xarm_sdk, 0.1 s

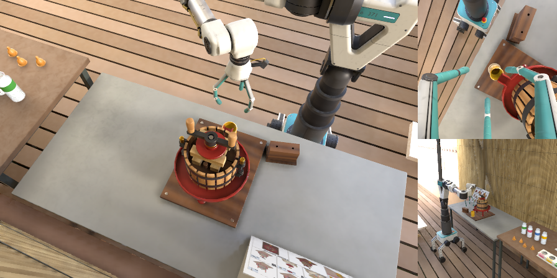R 256 -338 215, 1 1 -100, 100 -6 1, 99, tips 0 -56 199, 48 28 199, -49 28 200. Base. Camera 885 -205 1091, -45 -17 -88, -32 95 -2
arm.set_servo_cartesian([256.5, -338.0, 215.3, 179.4, -0.4, 86.4])
arm.set_gripper_position(483)
arm.move_thumb(0.0, -56.4, 199.4)
arm.move_index(48.2, 27.7, 199.5)
arm.move_middle(-48.5, 28.3, 199.7)
base.move(0.0, 0.0, 0.0)

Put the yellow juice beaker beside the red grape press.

arm.set_servo_cartesian([224.0, -336.7, 277.1, 179.9, -0.3, 86.5])
arm.set_gripper_position(484)
arm.move_thumb(0.0, -56.6, 199.4)
arm.move_index(48.5, 27.9, 199.5)
arm.move_middle(-48.4, 28.7, 199.7)
base.move(-0.2, 0.1, 0.0)
